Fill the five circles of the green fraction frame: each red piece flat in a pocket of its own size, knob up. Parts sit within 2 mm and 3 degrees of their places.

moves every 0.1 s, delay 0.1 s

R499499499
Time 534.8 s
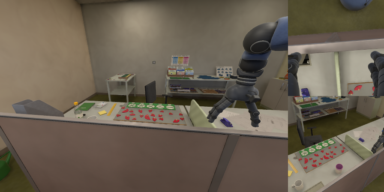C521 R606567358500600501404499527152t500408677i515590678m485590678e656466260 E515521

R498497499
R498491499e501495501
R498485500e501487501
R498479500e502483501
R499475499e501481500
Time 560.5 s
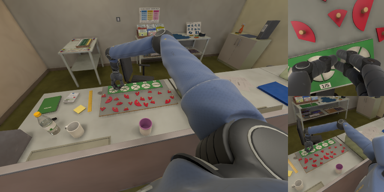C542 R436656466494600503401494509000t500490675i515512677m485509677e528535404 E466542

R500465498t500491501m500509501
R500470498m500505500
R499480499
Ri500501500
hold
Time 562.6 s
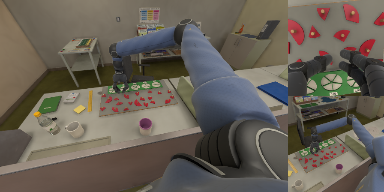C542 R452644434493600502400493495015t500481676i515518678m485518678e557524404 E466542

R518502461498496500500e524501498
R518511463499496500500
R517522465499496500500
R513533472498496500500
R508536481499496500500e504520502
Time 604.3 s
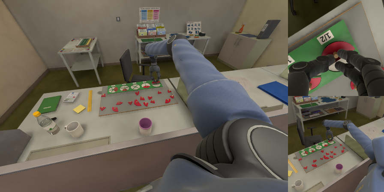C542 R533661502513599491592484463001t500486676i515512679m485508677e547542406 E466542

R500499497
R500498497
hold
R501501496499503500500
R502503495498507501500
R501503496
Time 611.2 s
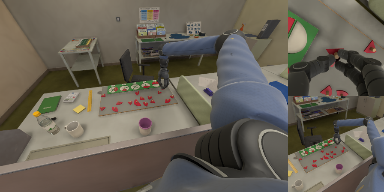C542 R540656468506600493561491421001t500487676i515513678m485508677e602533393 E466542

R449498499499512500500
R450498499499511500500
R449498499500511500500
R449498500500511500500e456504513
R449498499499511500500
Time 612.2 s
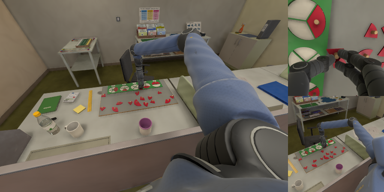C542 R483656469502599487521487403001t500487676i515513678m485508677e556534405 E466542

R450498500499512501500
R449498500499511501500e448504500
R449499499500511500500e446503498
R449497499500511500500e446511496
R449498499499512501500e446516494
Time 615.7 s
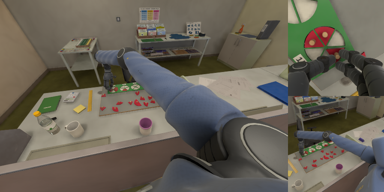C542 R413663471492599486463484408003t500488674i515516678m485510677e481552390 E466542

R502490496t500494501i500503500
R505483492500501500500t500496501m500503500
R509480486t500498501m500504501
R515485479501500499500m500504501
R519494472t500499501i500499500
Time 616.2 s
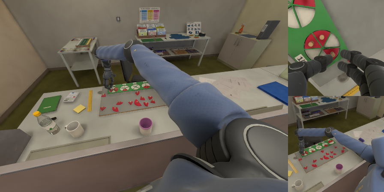C542 R416656466492599487463485408014t500481676i515519678m485516678e496542396 E466542

R521498467501500499500
R523499463501500499500e547488513
R524498462501500499500m500501500e544489510
R524497461501500499500e541494508
R525498461501500499500
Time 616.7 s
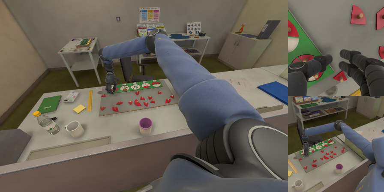C542 R428656446494599491462489408015t500481677i515518678m485518678e524534404 E466542

R525499462501501498500
R524500463
R522500466500500499500
R516503475501500499500
R509507485
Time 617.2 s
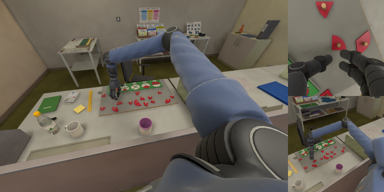C542 R440657429496600494461493408015t500481677i515518678m485518678e542533405 E466542

R503506493e497502500
R501502497500500499500e496501500
R500499498e496502500
hold
hold
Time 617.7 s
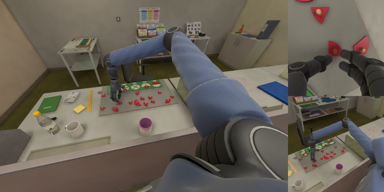C542 R441659427497600494461493408015t500481677i515518678m485518678e542533405 E466542

R499495501500502500500
R497491504500505501500
R491490512501509501500
R484493522502513501500
R479497530502515502500
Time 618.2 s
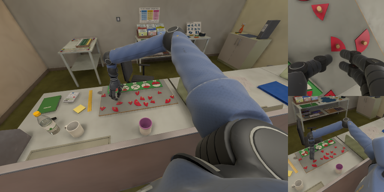C542 R437656433495600496449494414015t500481677i515518678m485518678e539533405 E466542

R476499534502515502500
R475498536502515502500e470508498
R474497536503515502500
R475498536504515502500
R476499536504515501500
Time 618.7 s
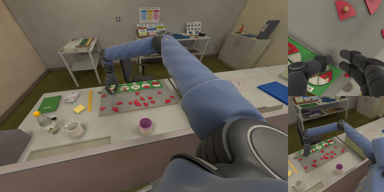C542 R424656453491600501427494432015t500481677i515518678m485518678e525538404 E466542

R477498535503516501500
R478498532503516501500
R483498523504513501500
R489498512504509501500
R496497505502506501500
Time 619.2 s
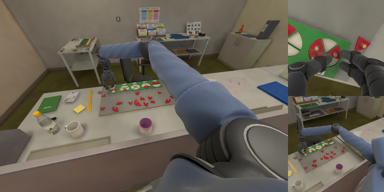C542 R414656469490599507412495453015t500481677i515518678m485518678e510543401 E466542

hold
R500499499
R500499499501500500500
hold
R500498498
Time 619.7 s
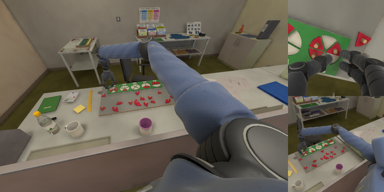C542 R414656469490599508411495455015t500481677i515518678m485518678e510543401 E466542

hold
hold
R500499497
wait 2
R500499499
R500505500
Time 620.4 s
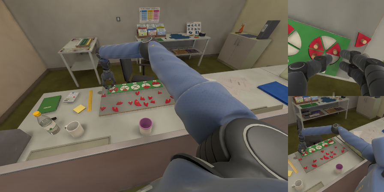C542 R414656469490599508411495455015t500481677i515518678m485518678e510543401 E466542

R500511500
R499513500
R499510500t500504500i500496500m500496500
R500506500t500505500i500495500m500495500e491504497
R501503499t500505500i500495500e491503497
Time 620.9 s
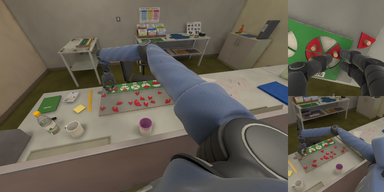C542 R414662470490599508411495455011t500482677i515516678m485517678e508546400 E466542

Rt500505500i500495500m500495500e494505499
Rt500505500i500495500m500495500
Rt500500499i500500499m500495500
R500497499499500500500i500500499m500495500
R500494500494502501500t500504498i500496498m500499499
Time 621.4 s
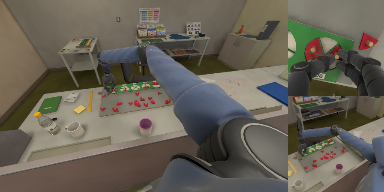C542 R414665470490599508411495455003t500486677i515513678m485509678e507549400 E466542

R499491501489504503500t500506499i500495499m500499499
R499493500487504504500t500506499
R500496500487504504500i500495499
R500497499492503503500i500494498
Rt500503499
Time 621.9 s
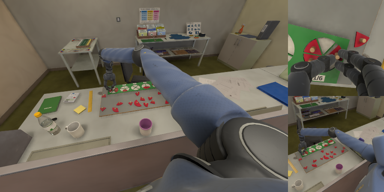C542 R414663471484598488409481463000t500488677i515514679m485508677e497553396 E466542

hold
hold
hold
hold
R501499497
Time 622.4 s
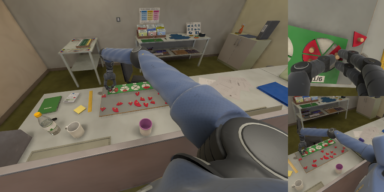C542 R413663470483598488409480464000t500488677i515513679m485508677e497553397 E466542

R501499497
R501499497
hold
hold
R503500496504497501500
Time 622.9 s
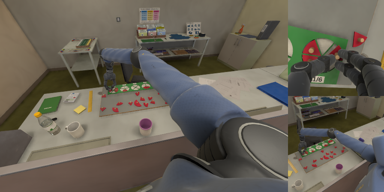C542 R414663470483598488409480464000t500488677i515513679m485508677e497553397 E466542

R504501496506495502500
R504501497504496502500
R501502497
R499503497
R500502499
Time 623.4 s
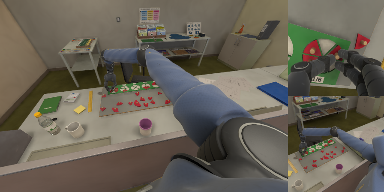C542 R414665470482598493412481457000t500488677i515513679m485508677e506553400 E466542

R502500500
R504499501
hold
R501500498t500502499i500495498
R500501498t500501500i500498500
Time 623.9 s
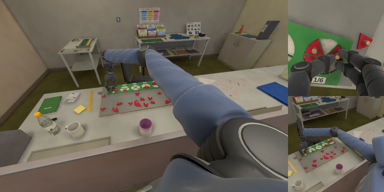C542 R415666471482598493412480458000t500489677i515513679m485508677e506553400 E466542

R499501498t500499500i500501500m500501500
Rt500497500i500502499m500503500
R500499497t500495500i500503499m500504500
R500494498t500494500i500504499m500505500
R501487497501501500500t500491501i500505500m500507501
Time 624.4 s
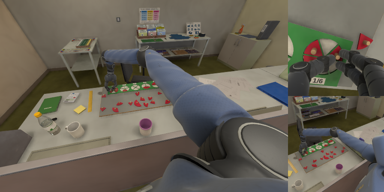C542 R415665470482598493412481458007t500485676i515517678m485511677e506553400 E466542

R503481493501502499500t500495501i500502500m500506501
R508479488500504499500
R514487478500506498500i500499500m500503500
R521495469501506497500
R523498464500506498500i500499500
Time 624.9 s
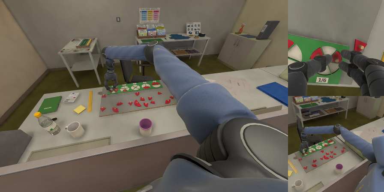C542 R421659462484599496408484465016t500480677i515519678m485518678e522548404 E466542

R524498462500507498500e539499506
R525498461500507497500
R524498461499506497500
R524499462499506497500e527500502
R524500463499507497500e524489501
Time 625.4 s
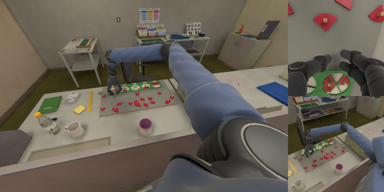C542 R434658441488599499403488477016t500480677i515518678m485518678e543547406 E466542

R523500465499507497500e519488500
R520500469499506497500
R513504479499505498500
R507508488499504498500
R502506495
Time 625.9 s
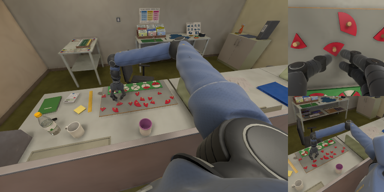C542 R443661428492600500401492488016t500480677i515518678m485518678e551545406 E466542

R500501498
hold
hold
hold
hold
R499498500
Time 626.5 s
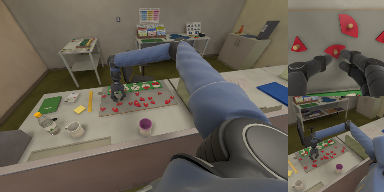C542 R443661428492600499401492488016t500480677i515518678m485518678e551545406 E466542

R499498500
hold
hold
R500505499
R500512499
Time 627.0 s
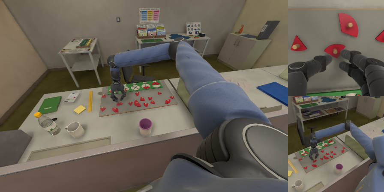C542 R443662428492600499401492488016t500480677i515518678m485518678e551546406 E466542

R499513498
R499510498t500505500i500495500m500496501
R500507499t500506500i500494500m500496501
R500503499t500506500i500494500m500495500
R500500499t500506499i500494499m500493499
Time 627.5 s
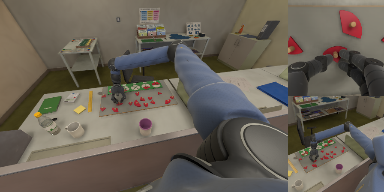C542 R443668428493600499401493488008t500485677i515514678m485515679e550549406 E466542

Rt500501499i500497499m500494499
Ri500499500m500494500
Rt500502499i500498499m500500499
R500493499t500506498i500496498m500499499
R500487500
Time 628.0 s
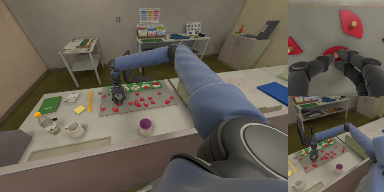C542 R443668428493600499401493488002t500486677i515513679m485509678e550549406 E466542

R503478504500501500500e503489500
R509474510499503500500e506487499
R517480522498504500500t500503499i500495498e509491499
R524491532497505500500e508488499
R527495539497505500500e505485499
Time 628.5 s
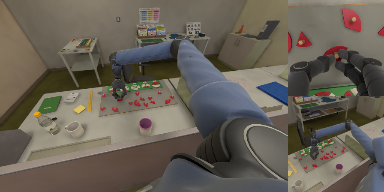C542 R449658436492600497401492493001t500488676i515513678m485509677e555541406 E466542

R529498541498505499500
R529498541498505500500
R529498541498505500500
R529498541498505500500
R529498540499505500500e494502500
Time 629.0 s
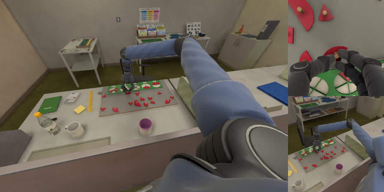C542 R466658462491599492400492504001t500488676i515513678m485509677e558541405 E466542

R528498539499505500500
R526498537499505500500
R521501529499504499500
R514506519499504499500
R507509510
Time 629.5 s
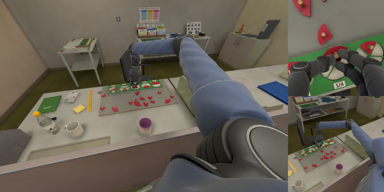C542 R479657479491599489401492512001t500488676i515513678m485509677e553541406 E466542

R502510501500501500500
R500506498
hold
hold
hold
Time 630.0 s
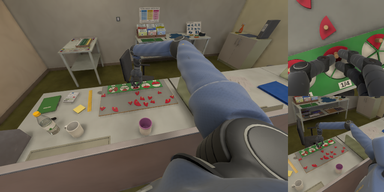C542 R480661481490599489401492514001t500488676i515513678m485509677e553543406 E466542

R500502499500501499500
R499505499500502498500
R499505499
R500503499
R500500500
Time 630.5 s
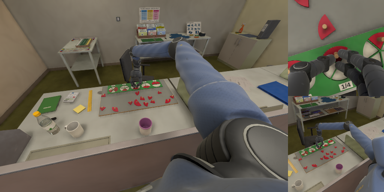C542 R480663481492599489401494516001t500488676i515513678m485509677e551545406 E466542

R499499501
hold
R500500499t500502499i500496499
R500501498500500500500t500501500i500499500
R500501498t500499500i500501500m500501500
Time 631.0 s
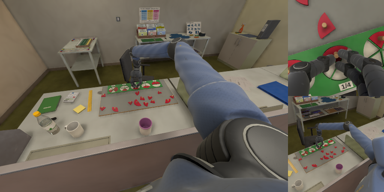C542 R480664482492599489401494516001t500487676i515513678m485509677e549546406 E466542

R500500498t500498500i500502500m500503500
R500499498t500496500i500503500m500504500
R500494498t500495500i500504499m500505500
R501487497t500493501i500504500m500506501
R505480494501503500500i500502500m500505501
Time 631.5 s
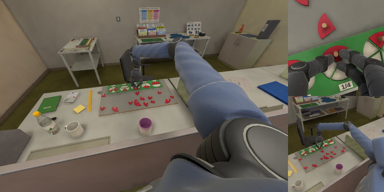C542 R480662481492599489401494516011t500482676i515518678m485514677e551544406 E466542

R510479489501507500500t500498500m500504501
R519485481502510500500
R526494474502511500500
R530498470502511499500m500501500e551501492
R531499468502512499500e549500490
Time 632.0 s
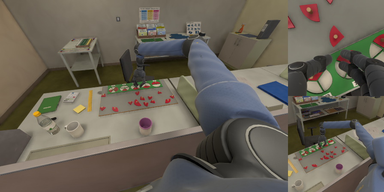C542 R491657471491599495406493533015t500480676i515519678m485517678e575541403 E466542

R531498467502512500500e550502487
R532498467502511500500
R532499467502511499500
R531498469502511499500
R529499471501511499500e536503485
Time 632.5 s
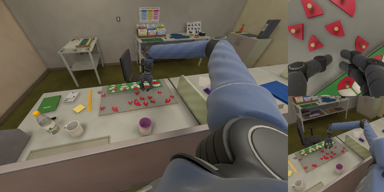C542 R508656454492600502415492553015t500480676i515519678m485518678e603542394 E466542

R525500474501511499500e528501487
R516504481501509499500e516503492
R509508490500506499500e506506497
R503505496500503499500e500504500
Re500503500
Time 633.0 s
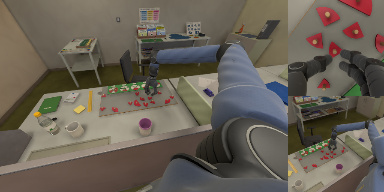C542 R517660446494600505424492564015t500480676i515519678m485518678e612544390 E466542

hold
hold
hold
hold
R499505499
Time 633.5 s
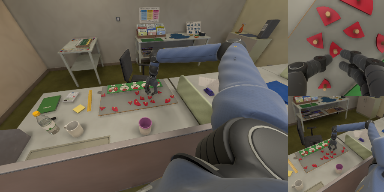C542 R517658446494600505424492564015t500480676i515519678m485518678e612543390 E466542

R500512499500501500500
R500513499
R500511499t500504500i500495500m500496500
R500506499m500495500
R499502499t500504500i500494500m500495500
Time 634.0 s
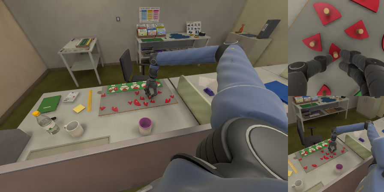C542 R517665446494600505424492565010t500483676i515515678m485515678e611545390 E466542

Rt500504500i500494500m500495500
R500499498t500504500i500494500m500495500
Rt500499500i500499499m500495500
R500498499t500501500i500497499m500499500
R500494499t500504499i500495498m500499499
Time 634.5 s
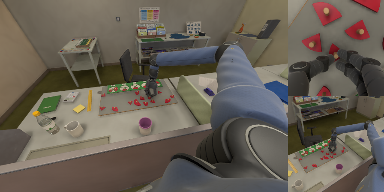C542 R517665446494600505424492565003t500485677i515512679m485509678e611545390 E466542

R499487499t500505498
R495478502500497500500t500505498i500495498m500498499
R488473506500494499500
R477480512500493499500i500494498e474488512
R467491518499492499500
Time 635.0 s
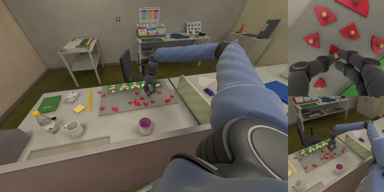C542 R511656449494600504420492559001t500487676i515512679m485508677e606541393 E466542

R461496522499491499500
R460498522500491499500
R460498522500491499500
R460497522500491499500e449498514
R459497522500491499500e448498512
